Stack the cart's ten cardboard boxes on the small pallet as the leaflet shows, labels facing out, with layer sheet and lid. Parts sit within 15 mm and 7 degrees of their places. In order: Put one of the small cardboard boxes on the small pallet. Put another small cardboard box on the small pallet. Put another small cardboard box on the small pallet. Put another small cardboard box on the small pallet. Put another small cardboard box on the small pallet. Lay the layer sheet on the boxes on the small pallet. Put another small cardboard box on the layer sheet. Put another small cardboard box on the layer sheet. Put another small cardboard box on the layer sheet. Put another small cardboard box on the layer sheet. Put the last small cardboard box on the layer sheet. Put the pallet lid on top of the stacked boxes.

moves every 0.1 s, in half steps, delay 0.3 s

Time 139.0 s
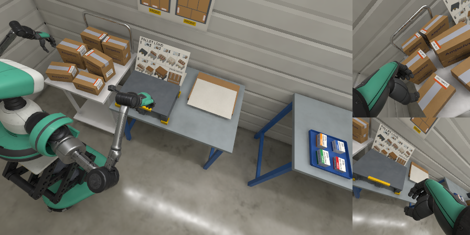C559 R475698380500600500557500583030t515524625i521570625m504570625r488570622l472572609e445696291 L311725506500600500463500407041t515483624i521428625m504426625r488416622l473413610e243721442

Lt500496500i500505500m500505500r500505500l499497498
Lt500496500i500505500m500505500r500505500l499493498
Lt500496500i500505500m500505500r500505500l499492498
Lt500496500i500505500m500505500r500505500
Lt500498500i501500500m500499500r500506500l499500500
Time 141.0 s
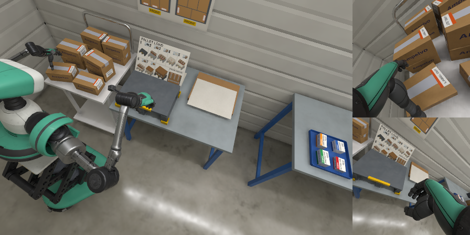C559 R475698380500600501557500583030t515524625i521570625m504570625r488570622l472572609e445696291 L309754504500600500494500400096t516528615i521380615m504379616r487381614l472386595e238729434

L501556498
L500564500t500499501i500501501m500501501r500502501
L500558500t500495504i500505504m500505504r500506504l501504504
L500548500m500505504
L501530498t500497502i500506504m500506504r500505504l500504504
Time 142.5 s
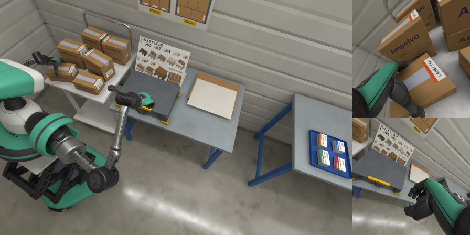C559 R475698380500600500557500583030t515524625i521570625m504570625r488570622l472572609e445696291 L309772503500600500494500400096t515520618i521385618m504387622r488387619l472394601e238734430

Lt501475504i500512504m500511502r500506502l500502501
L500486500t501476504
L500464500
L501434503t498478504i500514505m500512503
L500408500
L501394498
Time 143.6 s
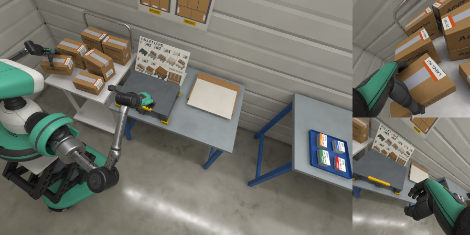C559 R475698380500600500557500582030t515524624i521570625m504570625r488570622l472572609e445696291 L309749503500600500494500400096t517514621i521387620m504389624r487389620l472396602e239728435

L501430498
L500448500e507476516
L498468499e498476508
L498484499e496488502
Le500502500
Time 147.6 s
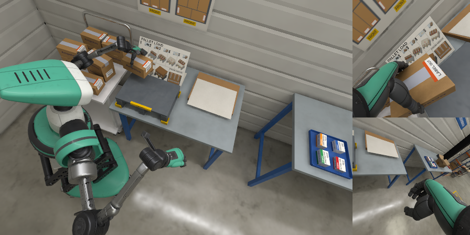C559 R513698312500600500590500543030t515524625i521570625m504570625r488570622l472572609e442696250 L457729494500600500451500413096t516514622i521387620m504388624r487389620l472396602e372724483

L601524466501490498500
L599524465501490498500
L590522469501492498500
L578518474501494498500
L562514478502494497500t494483502m501513502
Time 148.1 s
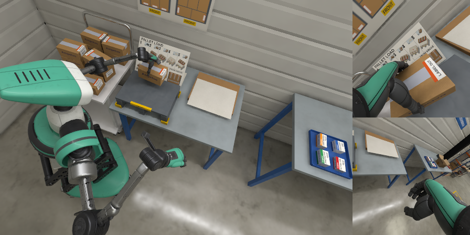C559 R513698312500600500590500543030t515524625i521570625m504570625r488570622l472572609e442696250 L484737486499600500459499409096t515514622i521387620m504388624r488389620l472396602e398724473

L547510483
L526504492499498497500
hold
hold
hold
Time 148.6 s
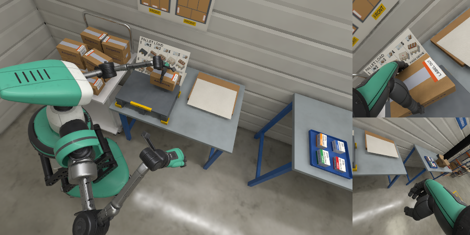C559 R513698312500600500590500543030t515524625i521570625m504570625r488570622l472572609e442696250 L504742479499600500464500407096t515514622i521387620m504388624r488389620l472396602e413720460

L497514501
L497532501499500497500e489514507
L496542502498500496500t495484502r500512503
L495538501
L496532500498500499500
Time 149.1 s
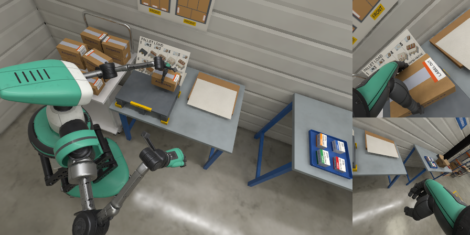C559 R513698312500600500590500543030t515524625i521570625m504570625r488570622l472572609e442696250 L505744479500600500464500407096t515514621i521387620m504388624r488389620l472396602e414721460

L497524501t496488502i500512504m501509502r501509503
L500510500t499496501i500504502m500503501r500503501
L498502499t500500499i500499500m500499500r500499500
Lt500501499i500499499m500499499r500499499l500498499
Lt500501499i500499499m500499498r500499499l500497498
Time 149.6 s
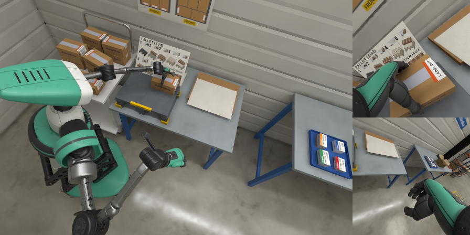C559 R513698312500600500590500543030t515524625i521570625m504570625r488570622l472572609e442696250 L504754479502600498464499407096t515515621i521387620m504389624r487389620l472396602e411726461

Lt500502499i500499499m500498498r500498498l500497498
Lt500504497i500496496m500494495r500496497l500493495
Lt500508495i500494495m500493495r500493495l500492493
Lt497506496m500496496r500495496l500493494
Lt500503498i500499500m500499499r500498498
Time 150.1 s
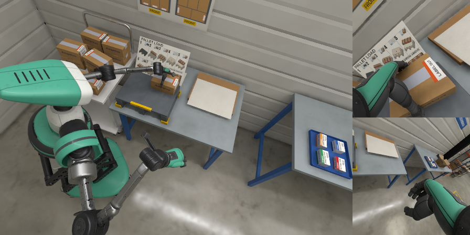C559 R513698312500600500590500543030t515524625i521570625m504570625r488570622l472572609e442696250 L504754479502600498464499407096t515518620i521383618m504385622r488386618l472393600e411726461

Li500503502m500501500
hold
hold
L500476500
L496452502t500504498i500497498m500497498r500497498l499496497
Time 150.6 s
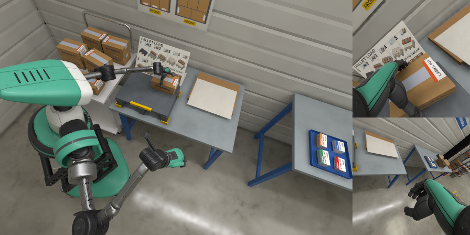C559 R513698312500600500590500543030t515524625i521570625m504570625r488570622l472572609e442696250 L504754479502600498464499407096t514525615i521379615m504380617r487380613l473387596e411726461

L486434512
L468432527l499496496
L446448545500498500500l499496497
L427470561e445502551
L418488568e432508553
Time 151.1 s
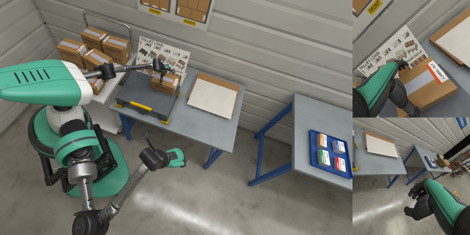C559 R513698312500600500590500543030t515524625i521570625m504570625r488570622l472572609e442696250 L503746480502600498464499407096t515528614i522379614m504378615r487378612l472385594e411723462

L417492570l500499499e431508547
L418494568499498502500e429508542
L417494567
L418494568
L418494568
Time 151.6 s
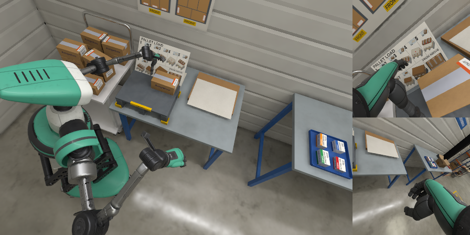C559 R513698312500600500590500543030t515524624i521570625m504570625r488570622l472572609e442696250 L485738496502600499465500406096t515529613i522378614m504377615r487377611l471381590e396723474

L418494568501498503500
L418494568
L418494568
L417494570e422482515
L417494570500498500500
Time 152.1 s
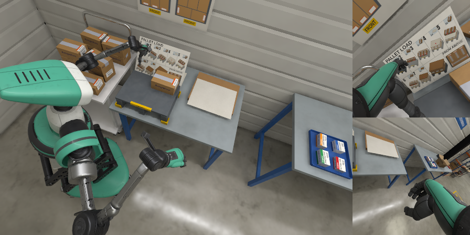C559 R513698312500600501590500543030t515524624i521570625m504570625r488570622l472572609e442696251 L463737514501600499467499406096t515529613i522378614m504377615r487377611l471381590e377724482

L418492568
L419494566502498501500
L418494568
L416494569
L417494567500498500500
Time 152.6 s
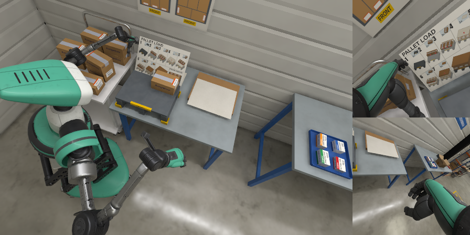C559 R513698312500600500590500543030t515524624i521570625m504570625r488570622l472572609e442696250 L441735532501600499467499405096t515529613i522378614m504377615r487377611l471381590e357720485

L419494566
L423494564
L432494557
L442496547502498501500
L451496541
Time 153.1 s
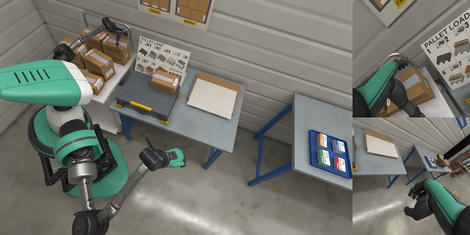C559 R513698312500600500590500543030t515524625i521570625m504570625r488570622l472572609e442696250 L419734550500600499468499405096t515529613i522378614m504377615r487377611l471381590e342714485

L459496534
L476496521
hold
L500500500
hold
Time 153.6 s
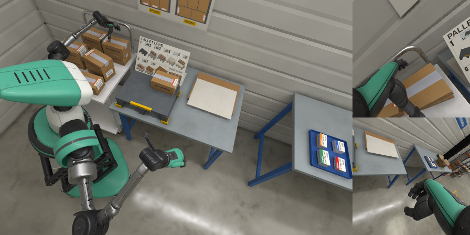C559 R513698312500600500590500543030t515524625i521570625m504570625r488570622l472572609e442696250 L404733563500600500469500405096t515529613i522378614m504377615r487377611l471381590e337710484

L500504500
L500522500
L500544500
L500560500
L500562500t500497502i500502502m500503502r500503502l500502502e482488494
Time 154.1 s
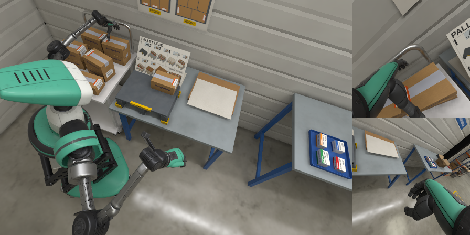C559 R513698312500600500590500543030t515524625i521570625m504570625r488570622l472572609e442696250 L403733564500600500469500405096t515529613i522378614m504377615r487377611l471381590e337709484

L500556500t500495504i500505504m500505504r500505504l501504504
L500542500t500495503m500505504r500505504
L500524500i500506504m500505504r500505504l500505504
L500508500i500506504m500506504r500506504l500505504
L500500500t500499501i500506504m500506504r500506504l500505504
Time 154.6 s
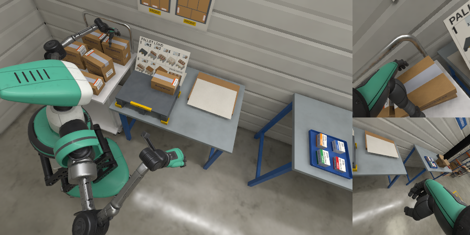C559 R513698312500600500590500543030t515524625i521570625m504570625r488570622l472572609e442696250 L403747564500600500469500405096t515526615i521380615m504380617r487380613l472383592e333708482

Lt500498501i500501500m500506503r500506503l500505504
Lt500496502m500506503r500507503l500505504
Lt500496502m500501500r500501500l500505503
L499500497500500500500t500499501i500501500m500502500r500501500
Lt500492503i499506503m500505501r500503501
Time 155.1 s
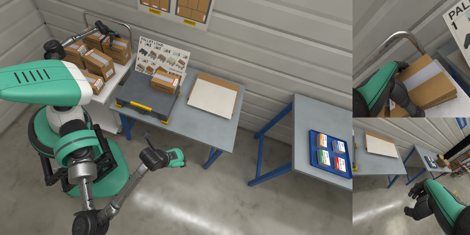C559 R513698312500600500590500543030t515524625i521570625m504570625r488570622l472572609e442696250 L403750564500600500469500405096t515522618i521385620m504388623r487388619l472391599e333708482

Lt501482505i499511504m500509502r500505501
Lt501474506i499514505m500512502r500506502
hold
L500498500t500475505i500515505m500514503l500501501
L500480500r501506502
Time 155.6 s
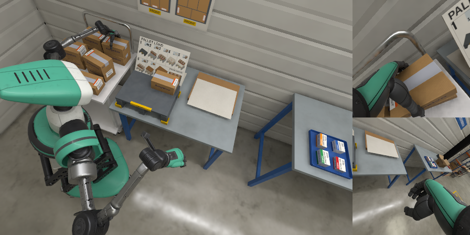C559 R513698312500600500590500543030t515524625i521570625m504570625r488570622l472572609e442696250 L403750564500600500469500405096t515518620i521387620m504389623r487389619l472396602e333708482

L500458500m500514502
L499446502
L498448499t497476504r500506502
L499466497
hold
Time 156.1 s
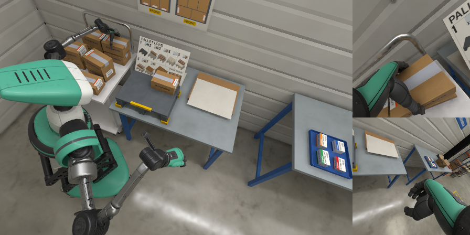C559 R513698312500600500590500543030t515524625i521570625m504570625r488570622l472572609e442696250 L403746564500600500469500405096t517516621i521388621m504390624r487389620l472396603e333708482

Lt496477503m501514502r501507502
hold
Lt495478503r501508502
hold
L501494498
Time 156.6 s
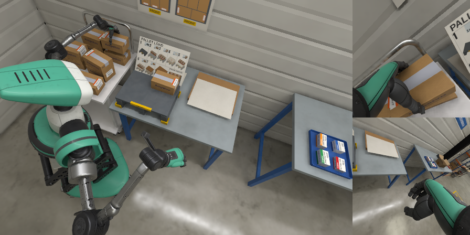C559 R513698312500600500590500543030t515524625i521570625m504570625r488570622l472572609e442696250 L403741564500600500469500405096t517515622i521388620m504389624r487389620l472397603e334708483

L501494498t494479503m501515502
L499494497
hold
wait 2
L506474490
L514452480
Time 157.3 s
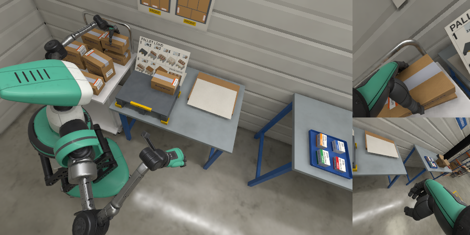C559 R513698312500600500590500543030t515524625i521570625m504570625r488570622l472572609e442696250 L403741564500600500469500405096t515515621i521388620m504389624r487389620l472397603e334708483

L524430470
L533424459t495480503r501509503
L546434441500502500500
L559456428
L565476420500502500500t496480503r501510503
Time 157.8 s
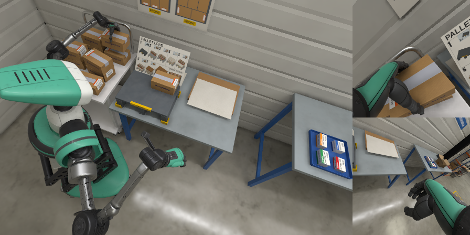C559 R513698312500600500590500543030t515524625i521570625m504570625r488570622l472572609e442696250 L407730559500600500469500405096t514515621i521388620m504389624r487389619l472397603e336709483

L567490417
L568500415498502499500
L570504416498504499500
L568504415t497481503r500511503
L567502417
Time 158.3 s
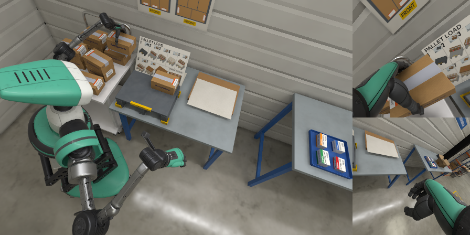C559 R513698312500600500590500543030t515524625i521570625m504570625r488570622l472572609e442696250 L423723540500600501469501405096t514515621i522388621m504389624r488389620l472397603e344712485

L567502417499502502500e558516499
L570502416e562514497
L568502415500502500500
L566504418
L560502426500502500500
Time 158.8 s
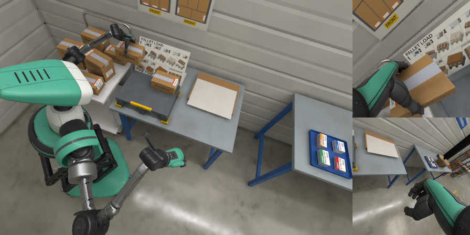C559 R513698312500600500590500543030t515524624i521570625m504570625r488570622l472572609e442696250 L441725518500600500467500406096t514516621i521388621m504389624r487389620l472397603e357718486

L552500435
L541498450498502499500
L529498462
L514498480t497482502m501516502r501512503
L504498493
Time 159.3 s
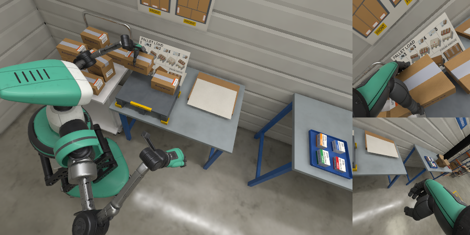C559 R513698312500600500590500543030t515524625i521570625m504570625r488570622l472572609e442696250 L458726498500600500465500406096t514516621i521388621m504389624r487389620l472397603e375722483

hold
hold
hold
L496512502499500497500
L495532504498502496500
L495552504
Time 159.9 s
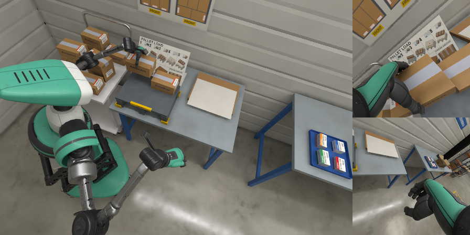C559 R513698312500600500590500543030t515524625i521570625m504570625r488570622l472572609e442696250 L461727495500600500465500406096t516515621i521388620m504389624r487389620l472397603e379722482

L499560502e472520500
L500566500e475520499
L501566498e477522496
L500558500e482520494
L503546499e489516496
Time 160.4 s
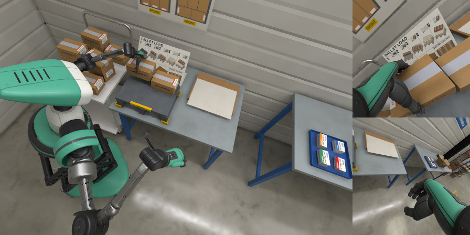C559 R513698312500600500590500543030t515524625i521570625m504570625r488570622l472572609e442696250 L460739495502600499464499407096t516515621i521388620m504389624r487389620l472397603e374727481

L504534498t494483502r501513504e495512497
L506522497t496487502i500511504m501512502r501509503e499508497
L504508498t499496501i500504501m500504501r500503501
Lt500500499i500499500m500499500r500500499
L499502497t500501499i500499499m500499499r500499499l500498499
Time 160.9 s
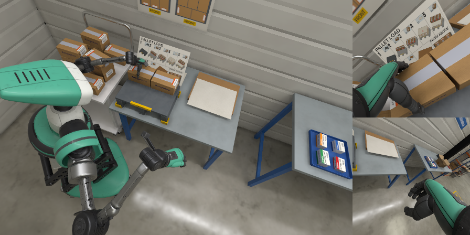C559 R513698312500600500590500543030t515524624i521570625m504570625r488570622l472572609e442696250 L461753495502600498464499407096t516515621i521388620m504389624r487390620l472397603e370732480

Lt500501499i500499499m500499499r500499499l500497498
Lt500502499i500499499m500499498r500498499l500497498
Lt499504497i500496496m500494495r500496497l501496497
L500498500t499509495i500493495m500492493r500492494l500490493
Lt497506496i500495496m500494495r500495496
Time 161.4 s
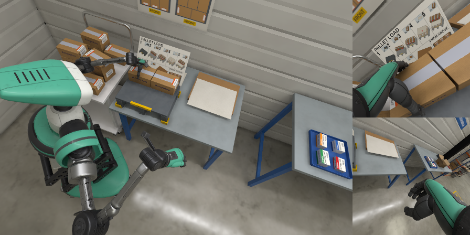C559 R513698312500600500590500543030t515524625i521570625m504570625r488570622l472572609e442696250 L461754495502600499464500407096t516518620i521384618m504386623r487386618l472395602e370732480

Lt500503498i500499500m500499499
Li500503502l499496497
Lt501500500l499497497
hold
hold
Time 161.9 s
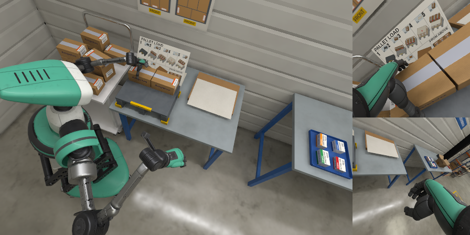C559 R513698312500600500590500543030t515524625i521570625m504570625r488570622l472572609e442696250 L462754495502600498464499407096t515525615i521379614m504379617r487380613l473387596e370732480

hold
hold
L499500502
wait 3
L500476500
L497450501t500503498i500497498m500497498r500497498l500497498
L483434513
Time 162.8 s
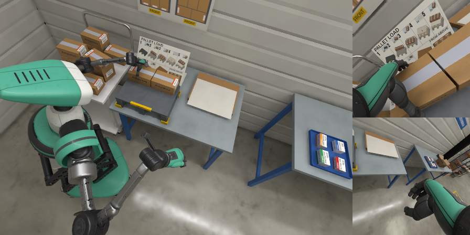C559 R513698312500600500590500543030t515524624i521570625m504570625r488570622l472572609e442696250 L461754495502600498464499407096t515525615i521381616m504380617r487380613l472384593e370732480

L464432530m500498498
L441450549
L424472562
L417488570e409468514
L416492572502500501500
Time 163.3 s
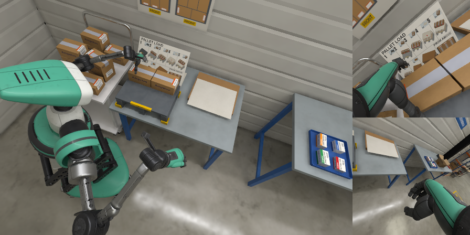C559 R513698312500600500590500543030t515524624i521570625m504570625r488570622l472572609e442696250 L458742498502600499464500407096t515528614i521378614m504377615r487377611l471381591e370728482

L416492572
L416492572
L416494572
L415494571
L416492572
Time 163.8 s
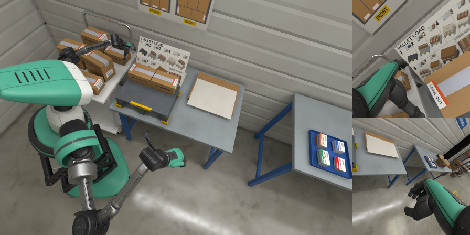C559 R513698312500600500590500543030t515524625i521570625m504570625r488570622l472572609e442696251 L437738516502600499464500407096t515528614i521378614m504377615r487377611l471381591e347719484

L417490570e443372467
L416492572502500501500e457406466
L414492572
L414492572
L415494571
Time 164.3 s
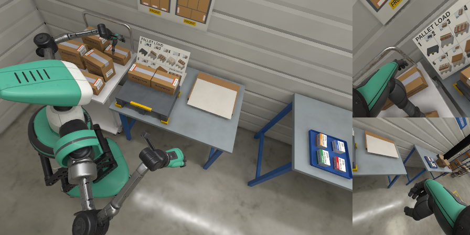C559 R513698312500600501590500543030t515524625i521570625m504570625r488570622l472572609e442696251 L414736535501600499464499407096t515528614i521378614m504377615r487377611l471381591e326692479

L416494572
L416494572
L416494572502502501500
L417496570
L417496570
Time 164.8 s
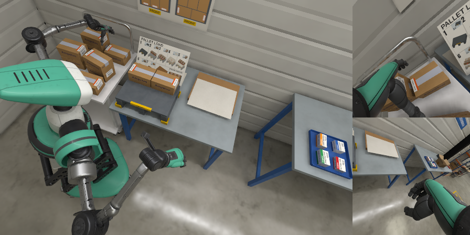C559 R513698312500600500590500543030t515524625i521570625m504570625r488570622l472572609e442696250 L392735554501600499464500407096t515528614i521378614m504377615r487377611l471381591e320683473

L421496567
L431494559
L443494550502500501500
L451494543
L458498536
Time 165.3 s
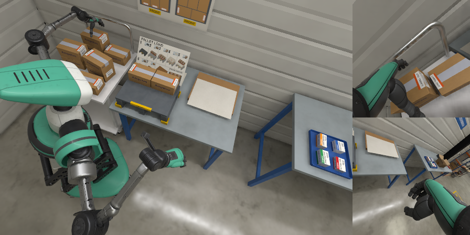C559 R513698312500600501590500543030t515524625i521570625m504570625r488570622l472572609e442696250 L369733573501600500463500407096t515528614i521378614m504377615r487377611l471381591e321688476

L474502520
L491502507
hold
hold
hold
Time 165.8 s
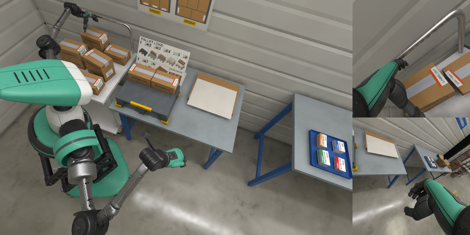C559 R513698312500600500590500543030t515524624i521570625m504570625r488570622l472572609e442696250 L357733583501600500463500407096t515528614i521378614m504377615r487377611l471381591e329699481

L500500500
L499512502
L501534503
L502554504
L501564505
